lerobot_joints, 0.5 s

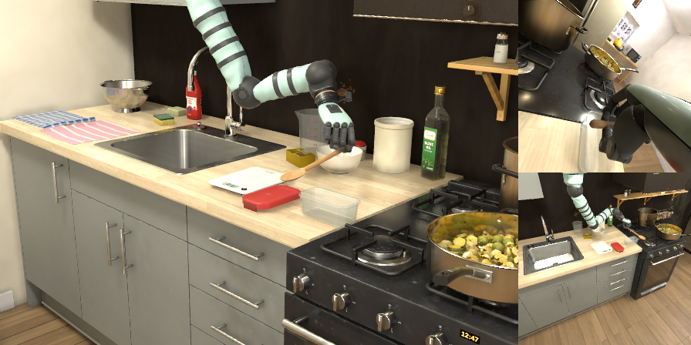R joints -22 22 94 80 -57 -43, 553 36 1070, 10 -11 -99, 91 -40 13, 0, tips 12 36 107, 22 54 109, 5 45 62, -12 43 55, -28 40 51. Torso joints 549. Base. Camera 1591 -1277 1530, -68 67 -30, 70 72 0
{"j1.pos": -22.2, "j2.pos": 22.2, "j3.pos": 93.9, "j4.pos": 79.9, "j5.pos": -56.8, "j6.pos": -42.8, "grip.pos": 0, "thumb_x.pos": 12.3, "thumb_y.pos": 36.4, "thumb_z.pos": 106.6, "index_x.pos": 21.5, "index_y.pos": 54.3, "index_z.pos": 108.8, "middle_x.pos": 5.0, "middle_y.pos": 45.0, "middle_z.pos": 62.4, "ring_x.pos": -11.8, "ring_y.pos": 43.0, "ring_z.pos": 55.4, "little_x.pos": -27.6, "little_y.pos": 39.5, "little_z.pos": 51.2, "t1.pos": 548.7, "forward.pos": 0.0, "left.pos": 0.0, "turn_left.pos": 0.0}

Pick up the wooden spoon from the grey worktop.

{"j1.pos": -17.3, "j2.pos": 35.0, "j3.pos": 78.3, "j4.pos": 74.0, "j5.pos": -57.3, "j6.pos": -48.7, "grip.pos": 0, "thumb_x.pos": 20.5, "thumb_y.pos": 58.2, "thumb_z.pos": 93.6, "index_x.pos": 19.5, "index_y.pos": 32.3, "index_z.pos": 90.8, "middle_x.pos": 5.0, "middle_y.pos": 45.0, "middle_z.pos": 62.4, "ring_x.pos": -11.6, "ring_y.pos": 42.2, "ring_z.pos": 55.9, "little_x.pos": -27.6, "little_y.pos": 40.5, "little_z.pos": 51.2, "t1.pos": 548.7, "forward.pos": 0.0, "left.pos": 0.0, "turn_left.pos": 0.0}
